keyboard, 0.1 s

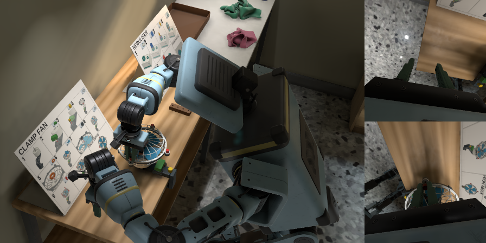R -92 1145 1029, 0 100 0, -94 0 33, 11. L -165 1151 816, -1 100 0, 34 0 94, 53. Base. Camera 1303, 5 68 73, 100 -8 0

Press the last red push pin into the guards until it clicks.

R> f4 x11
